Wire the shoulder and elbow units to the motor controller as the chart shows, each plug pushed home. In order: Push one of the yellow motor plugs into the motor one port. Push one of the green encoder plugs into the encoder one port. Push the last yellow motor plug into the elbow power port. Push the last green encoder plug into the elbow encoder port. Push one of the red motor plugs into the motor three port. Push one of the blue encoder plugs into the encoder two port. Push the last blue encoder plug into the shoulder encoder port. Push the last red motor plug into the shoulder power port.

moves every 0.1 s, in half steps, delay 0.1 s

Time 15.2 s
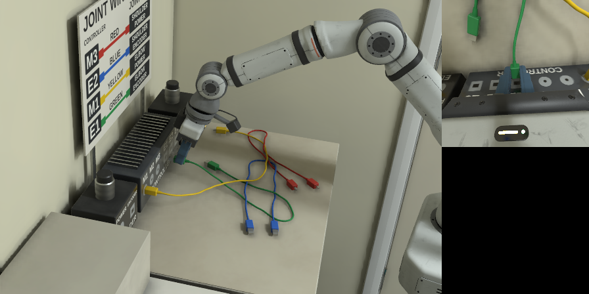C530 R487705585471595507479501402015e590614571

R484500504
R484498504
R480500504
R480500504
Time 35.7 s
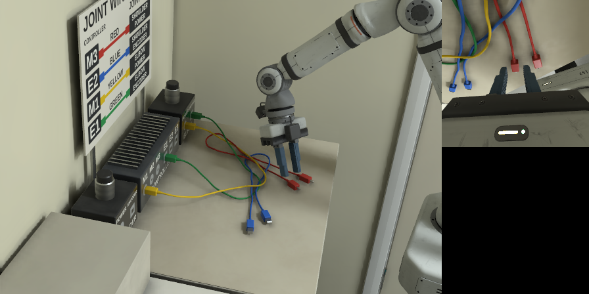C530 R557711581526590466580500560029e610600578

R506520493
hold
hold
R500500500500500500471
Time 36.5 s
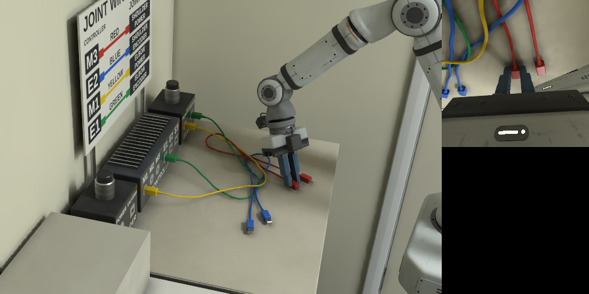C530 R558715580526590466580500560015e609600579

hold
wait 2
R495476498500508500500
R488452496500520500500
R481438495500540500500
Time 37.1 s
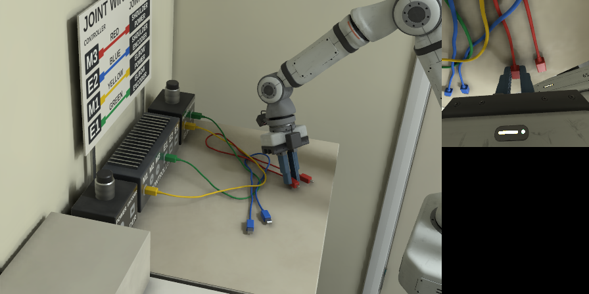C530 R557712579524590465582500557015e610600578

R474436495500556500500
R463442494500564500500
R456450492500564500500
R446464490500564500500
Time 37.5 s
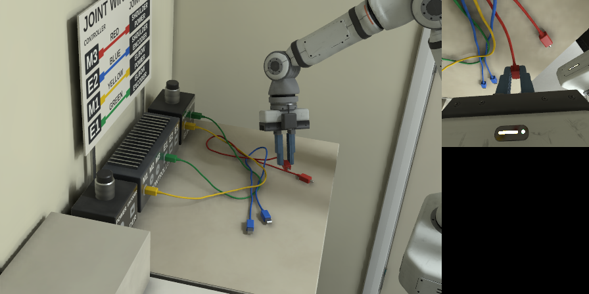C530 R550699578508591459598500519015e618595577

R439474488500564500500
R435486488500564500500
R435496488501564502500
R435500488501564502500
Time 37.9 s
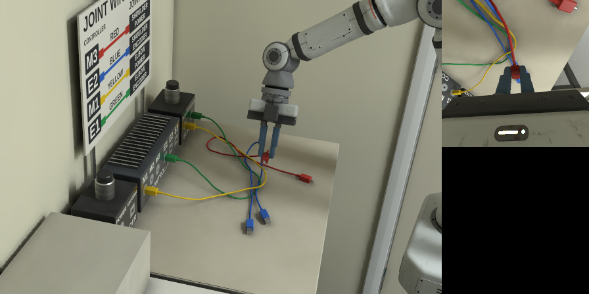C530 R537694575489591459596499473015e620594575

R434502486501564502500
R432504487498564501500
R435504488498564501500
R435504488501564502500
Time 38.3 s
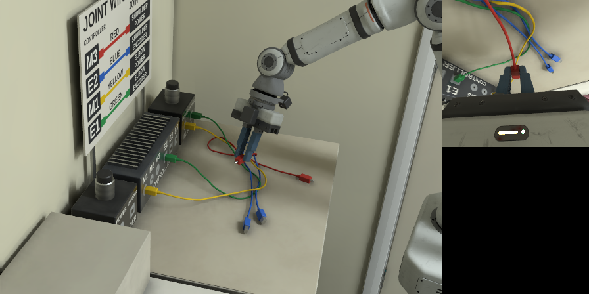C530 R523695573471591469573499432015e618594573

R436502487503562501500
R439504488500558500500
R444506490500554500500
R449508491501552502500
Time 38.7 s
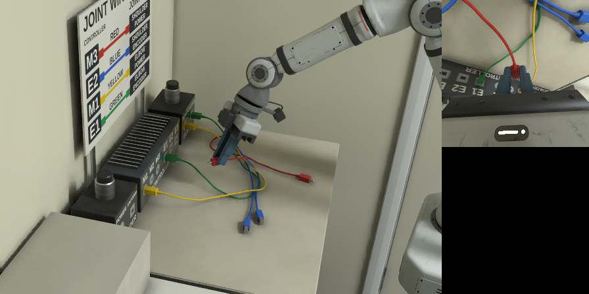C530 R510696570461591484537500407015e613596569

R451508490501550502500
R450512495498548501500
R453518496498546501500
R454524497500542500500
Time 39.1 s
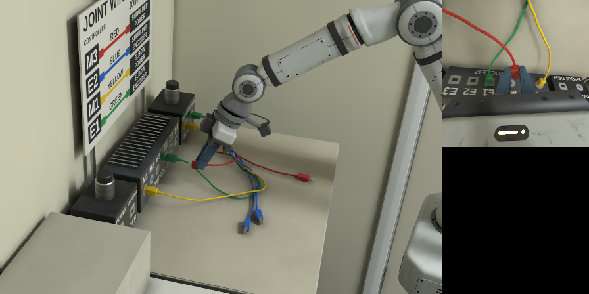C530 R498699568458591501497500400015e604602564

R456526499500536500500
R466528501500522500500
R477524503501510502500
R483512505
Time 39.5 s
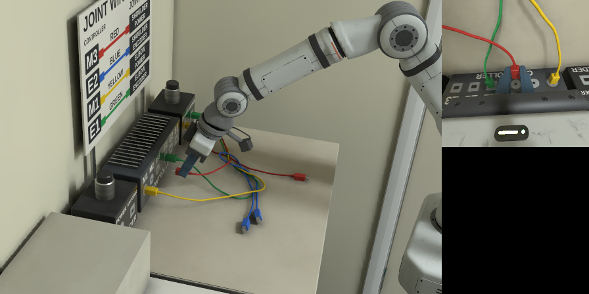C530 R491704568459591508480500402015e597607562

R484502504500502500500
R491500504
hold
R500498500
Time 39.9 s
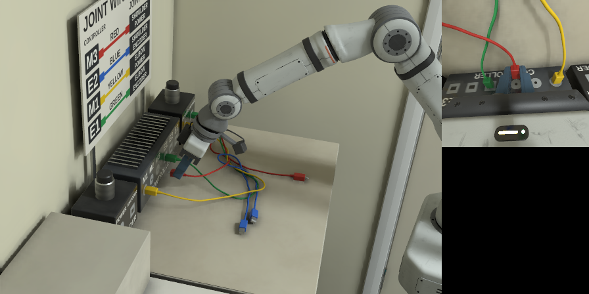C530 R488705569459591509479500402015e594609563

hold
hold
R494500502
R483500507
R476500510
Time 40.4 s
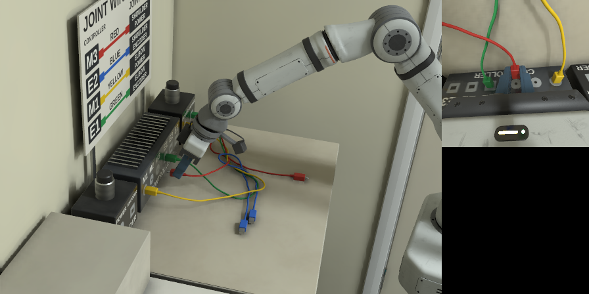C530 R487705569459591509479500402015e594609563

R477500507
R483498505
R484500504
R486500502
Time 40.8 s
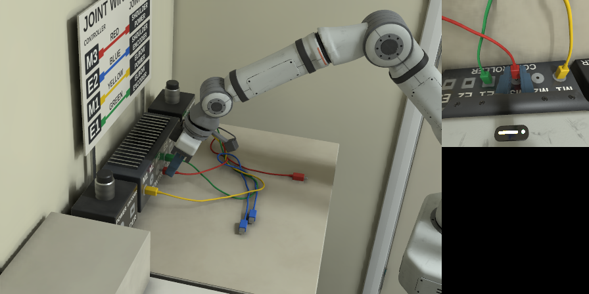C530 R483705571459591509479500402015e590613564

R486500502
R484500502
R480500504499498503500
R480500504
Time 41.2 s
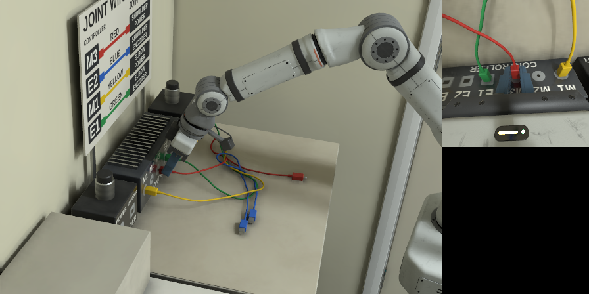C530 R481705571460591509479501402015e589614564

hold
hold
hold
hold
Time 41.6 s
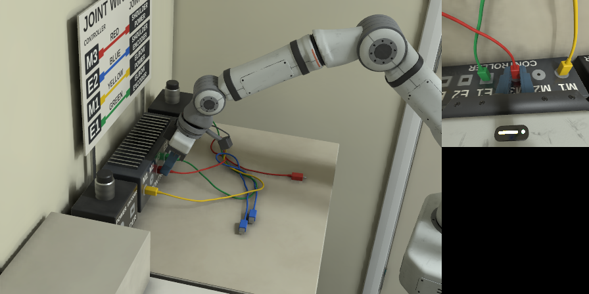C530 R480705571460591508479500402015e588615564

R496500500
R501500497
R504500498
hold
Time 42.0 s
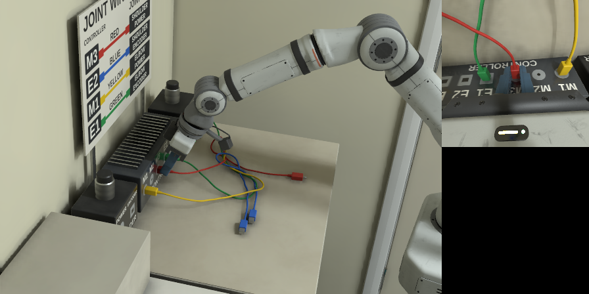C530 R480705571459591509479500402015e589614564

hold
hold
R504498498500500500515
R504498498500500500510
hold
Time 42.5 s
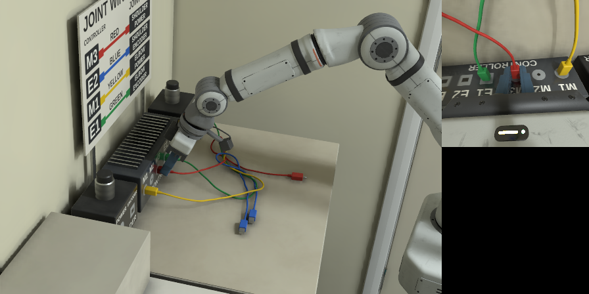C530 R480705571458590509480500402015e589614564

hold
R504494498499500498511
R513474495
R527454491500492500500
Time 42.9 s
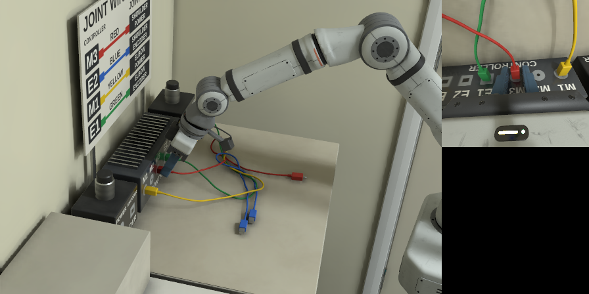C530 R481705571459591508480500402025e590614564

R544446482500474500500
R555452477500458500500
R560468471500448500500
R561482469500442500500
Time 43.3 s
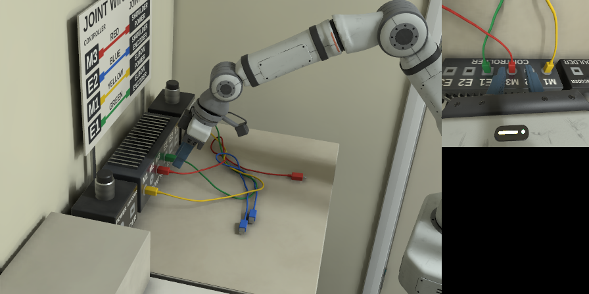C530 R489695568457590501496500400036e599605564

R560494467500440500500
R561498464500440500500
R565500463499438498500
R566500462499438498500
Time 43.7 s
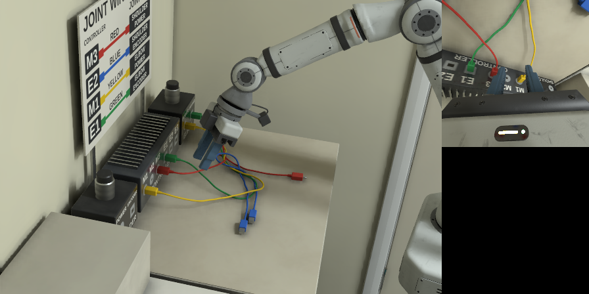C530 R502693561460590484539500408036e608599565

R566500462500436500500
R564502461500436500500
R563508459500436500500
R559516459499438498500
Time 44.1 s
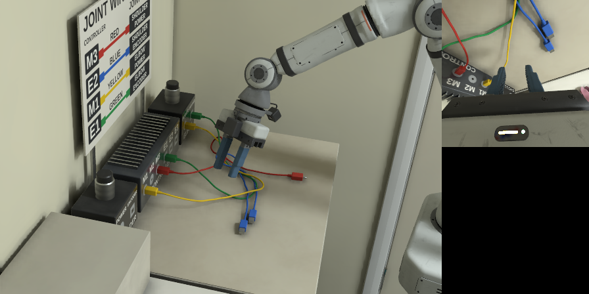C530 R516693553472590468576500435036e614596565

R550524458499442498500
R539528462500452500500
R525526470500470500500
R513520479500486500500
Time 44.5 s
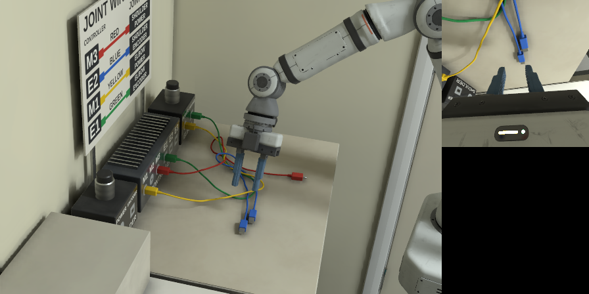C530 R527697544487590459596500471036e613596564

R505510491
hold
hold
R500500500
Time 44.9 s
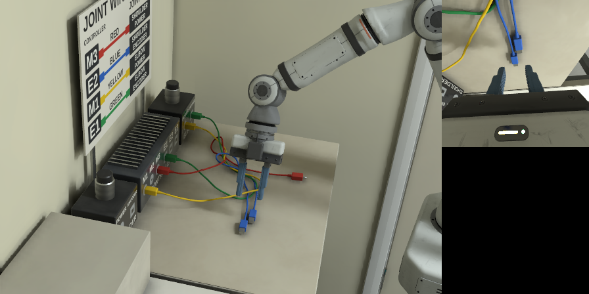C530 R529700541490590458597500477036e612596563

R499504498502498499493
R497514493
R495526487500496500500
R495540483500492500500
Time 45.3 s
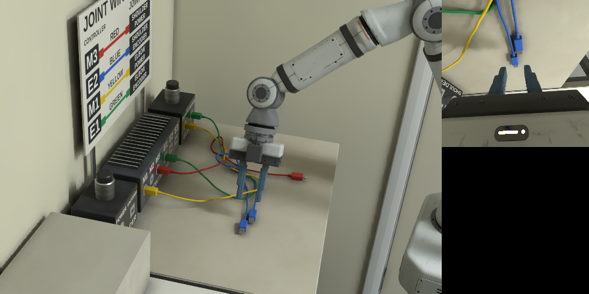C530 R528702540491591459598500478029e611597563

R493546479500490500500
R493546479
R494542481500496500500
R498530486
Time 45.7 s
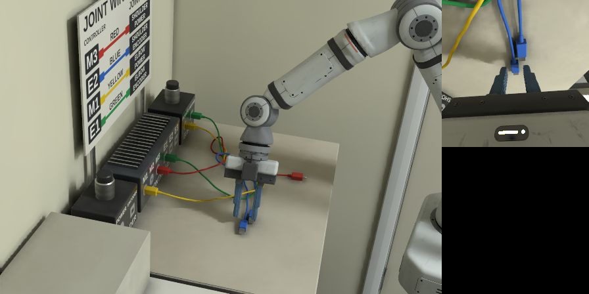C530 R527712536493591458599500483029e605601561

R499518492
R501506497
hold
R500498500500500500471
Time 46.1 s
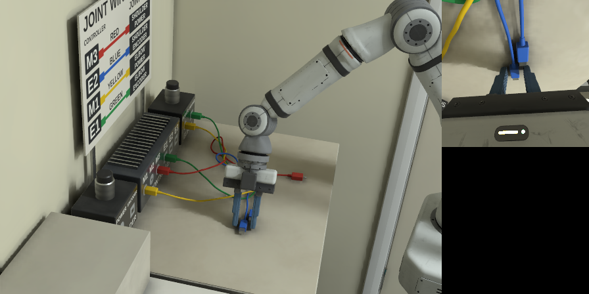C530 R527715535493591458599500484029e602603561

hold
hold
R500500500
hold
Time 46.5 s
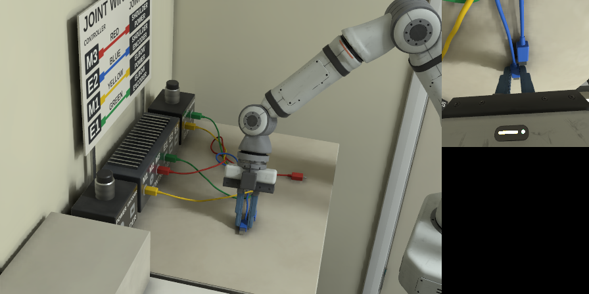C530 R527715535493591458599500484015e602603561

hold
hold
hold
R498478505500506500500
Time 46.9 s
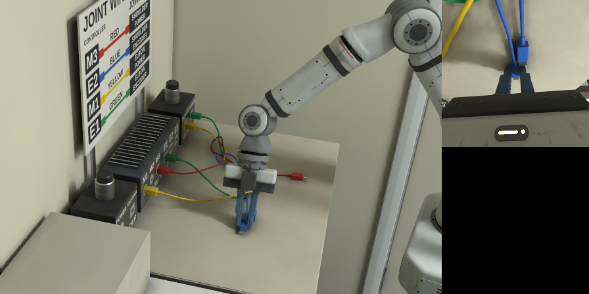C530 R527715535494591458599500484015e602603561

R495452513500516500500
R490426528500536500500
R483418542500554500500
R475430560500562500500
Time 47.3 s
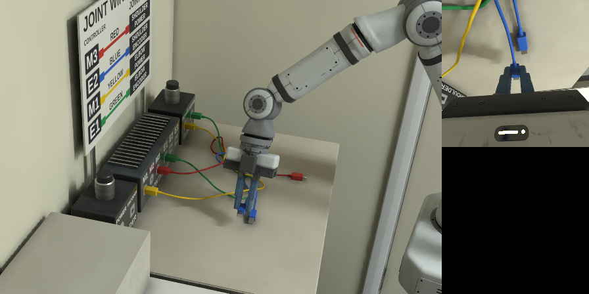C530 R525702540484591461592500461015e611597562

R467452576500562500500
R461476585500562500500
R461492590500564500500
R462500591500564500500
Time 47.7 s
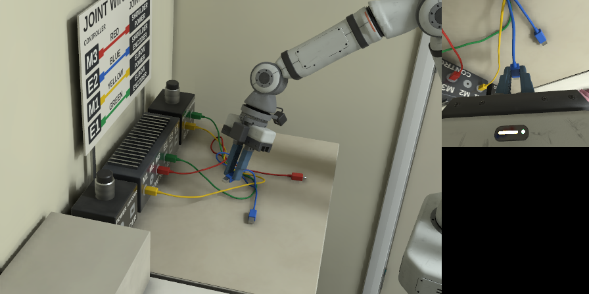C530 R517695557468591472564499423015e615595566

R460504592502564499500
R460508592503564501500
R460508592503564501500
R458510588501562502500
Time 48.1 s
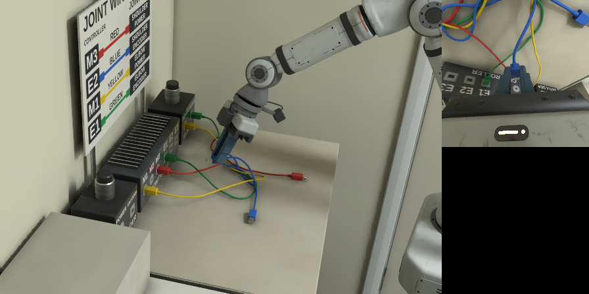C530 R508696577459591490522500403015e612597570

R456518583500560500500
R453530571500552500500
R453538554502542499500
R464536532503526501500
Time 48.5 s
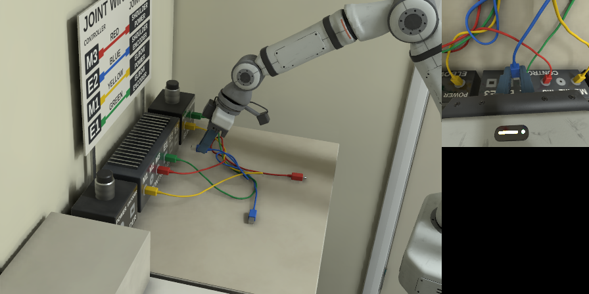C530 R499701591458591504488499401015e605602573

R476526514
R483512505500502500500
R484504502
hold
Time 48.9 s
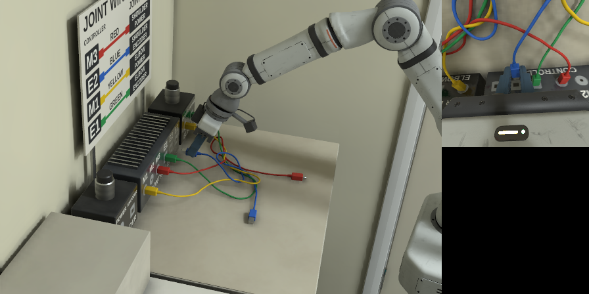C530 R494705594459591509479500402015e598607574

hold
R500500500
hold
hold
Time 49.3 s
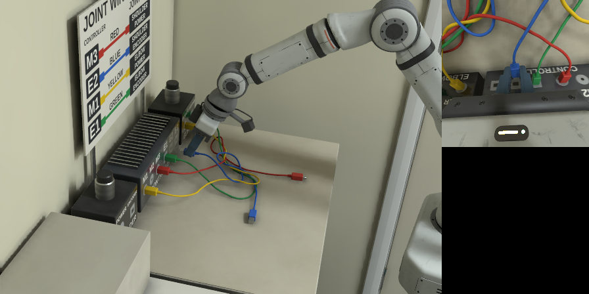C530 R493706594459591508480500402015e597608574

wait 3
R489500505501500502500
R479500511
R474500511
R477498507
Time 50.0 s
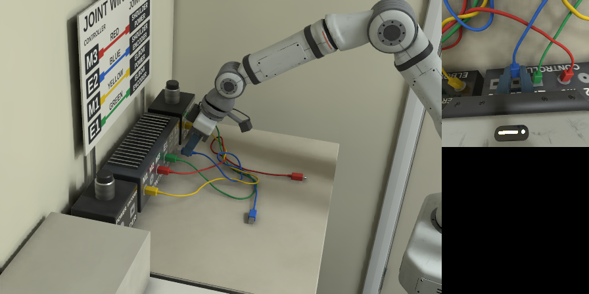C530 R491706595459591509480500402015e596609575

R483500505
R486500503
R484500504
R478500505
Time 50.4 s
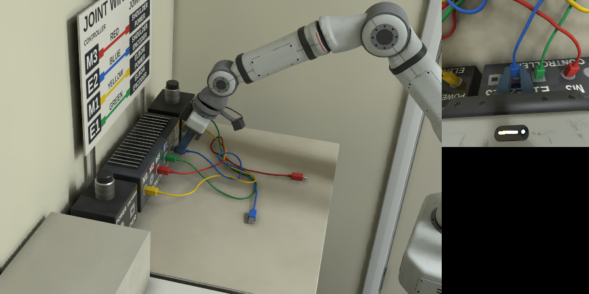C530 R487705597458591509480500402015e593612575

R478500505
R478502505
hold
hold
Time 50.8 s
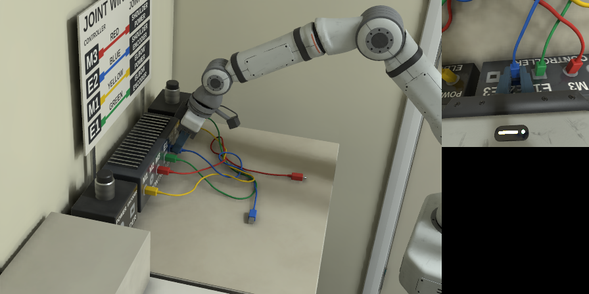C530 R485705597460591508479500402015e591614576

R494502500
R502502499
R504502498
hold
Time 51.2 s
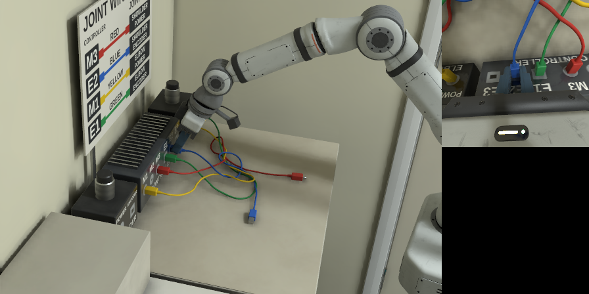C530 R485705597458590509479500402015e592613576

hold
R504500498499500498514
R504500498499500498510
hold
R502500499
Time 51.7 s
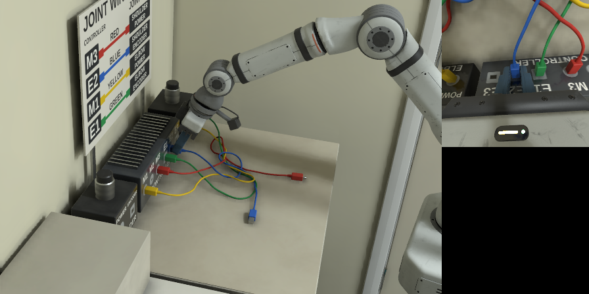C530 R485706597458591509479500402022e592613576

hold
hold
R506488500500500500511
R516468496
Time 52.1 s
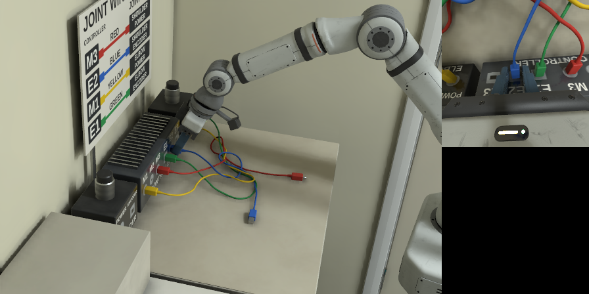C530 R485705597459591509479500402025e592612575

R533450486500488500500
R551442471500468500500
R561452460500452500500
R562470451500444500500
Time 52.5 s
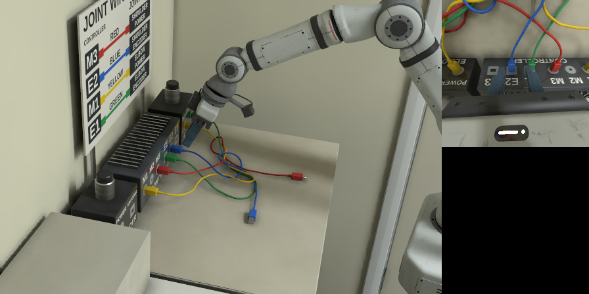C530 R495694591457590500499500400036e603603574

R562488444500440500500
R564496439499438498500
R566500438499438498500
R565502437499436498500
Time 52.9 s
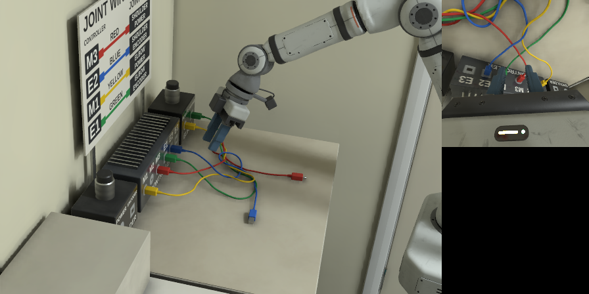C530 R509693579462591482543500410036e612597572

R565500437500436500500
R566500438500436500500
R563504437499436498500
R560510436499436498500
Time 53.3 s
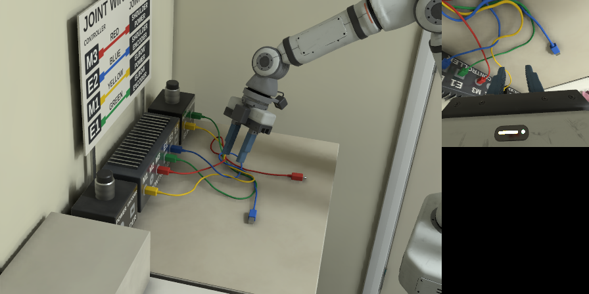C530 R523693566474591467579501439036e617594570

R555518439499440498500
R547528442499446498500
R532530452499460498500
R519526466499478498500
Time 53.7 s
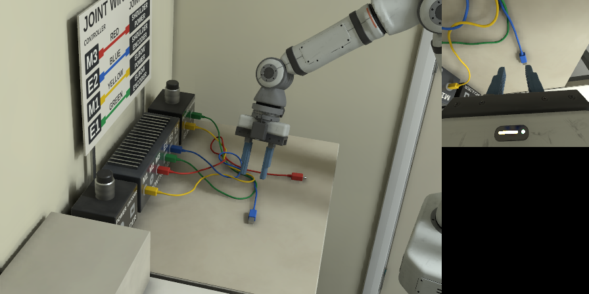C530 R532697555487591460596500470036e617594568

R510516483500490500500
hold
hold
R500500500
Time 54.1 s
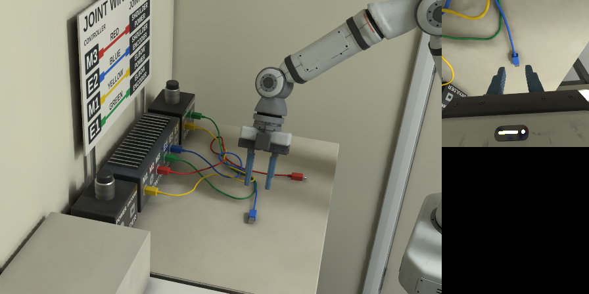C530 R534700552490591459597500477036e615595567

hold
R498506496500498500493
R499516492500496500500
R497530486500494500500
R497542482500490500500
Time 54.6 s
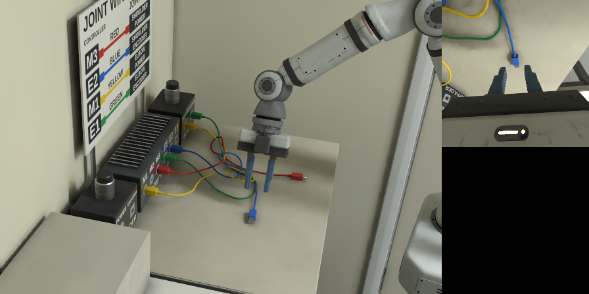C530 R533704550492591459598500480029e613596567

R496548480500490500500
R496546480
R497536482500498500500
R499524487
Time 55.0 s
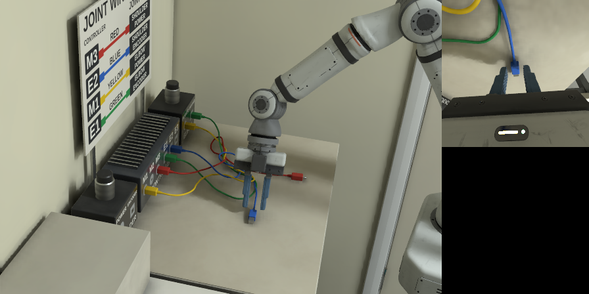C530 R533713546494591458599500485029e607600566

R500514494
hold
hold
R500498500498500501471
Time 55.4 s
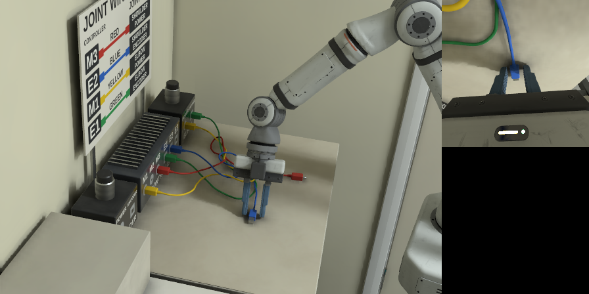C530 R532715545494591458599500485029e606601565

hold
R501500502500500500500
hold
R500500500
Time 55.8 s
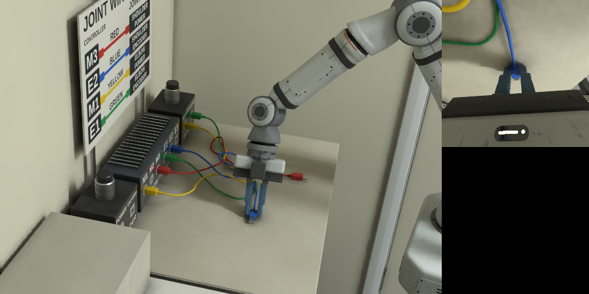C530 R532715546494590458599500485015e606601566

hold
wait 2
R495476498500508500500
R487454495500518500500
R478436488500536500500
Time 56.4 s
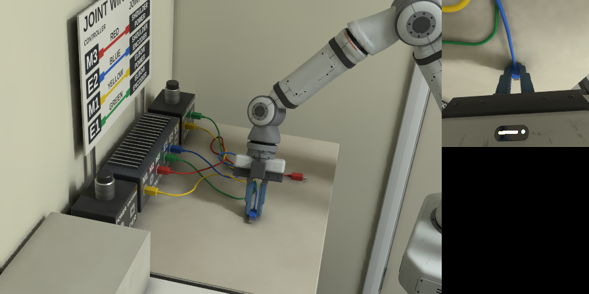C530 R531712545492590458598500481015e608599565

R465434484500554500500
R454442478500562500500
R444454475500562500500
R437472472500560500500
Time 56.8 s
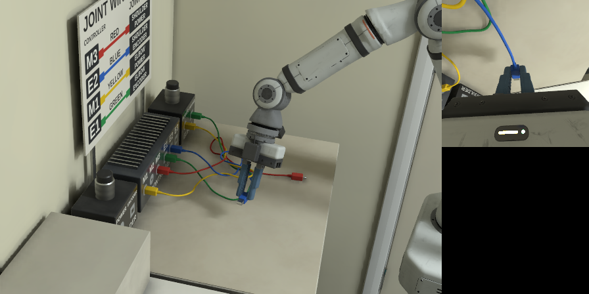C530 R524699541477591464584500445015e615595561

R436486470500558500500
R438496471499556503500
R441500472499552503500
R444502475500548500500
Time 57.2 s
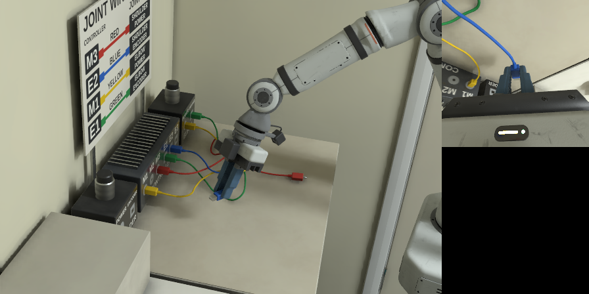C530 R512697536466591475558500419015e612597557

R445506477500548500500
R447506476500548500500
R447506476501548502500
R445510477501548502500
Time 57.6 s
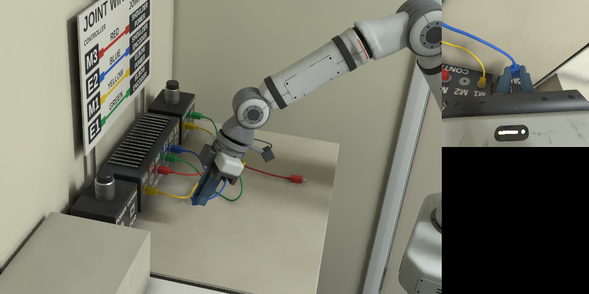C530 R500697531459591489526500404015e605602552

R442516480498550501500
R440522486498548501500
R442528489500542500500
R456528494500526500500
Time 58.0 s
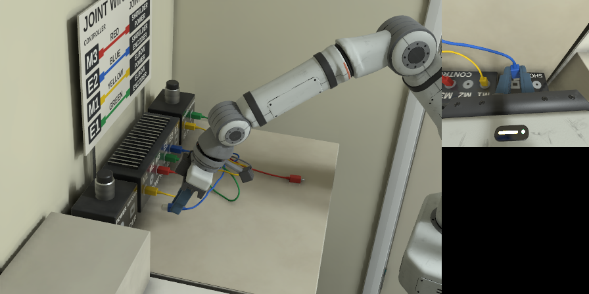C530 R488701527458591504491500400015e595610545

R471522499
R480510504499502503500
R484504504
R490500502
